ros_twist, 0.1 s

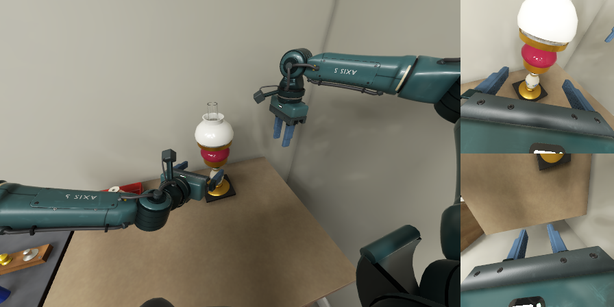R 481 -345 259, 0 0 -100, 100 -4 0, 41. L 507 -94 191, 73 -61 -30, -64 -77 0, 110. Base. Camera 111 -32 534, 76 -29 -59, -36 -93 0

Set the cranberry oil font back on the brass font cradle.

right_twist: {linear: {x: 0.000, y: 0.000, z: 0.000}, angular: {x: 0.00, y: 0.00, z: 0.00}}
right_gripper: {position: 0.041}
left_twist: {linear: {x: -0.005, y: 0.002, z: 0.000}, angular: {x: 0.00, y: 0.00, z: 0.00}}
left_gripper: {position: 0.110}
cmd_vel: {linear: {x: 0.000, y: 0.000}, angular: {z: 0.00}}
